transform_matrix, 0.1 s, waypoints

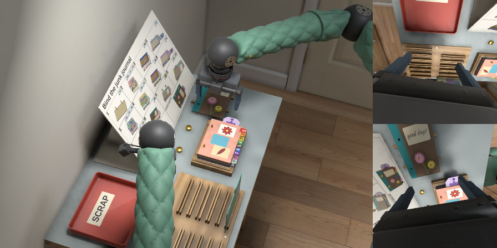R 755 -202 88, 0 -1 -100, -99 -17 0, 110. L 730 206 164, 0 0 -100, 0 -100 0, 110. Base. Camera 276 971 1524, 28 -56 -78, -88 -48 3
right matrix: 0.169 -0.986 0.001 0.755 -0.986 -0.169 -0.006 -0.202 0.006 0.000 -1.000 0.088; gripper: 0.110
left matrix: 1.000 0.000 -0.002 0.730 0.000 -1.000 0.001 0.206 -0.002 -0.001 -1.000 0.164; gripper: 0.110
base: 0.000 0.000 0.000

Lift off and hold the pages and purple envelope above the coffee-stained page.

right matrix: 0.175 -0.985 0.001 0.717 -0.985 -0.175 -0.003 -0.142 0.003 0.000 -1.000 0.089
left matrix: 1.000 0.000 -0.001 0.730 0.000 -1.000 0.001 0.206 -0.001 -0.001 -1.000 0.164
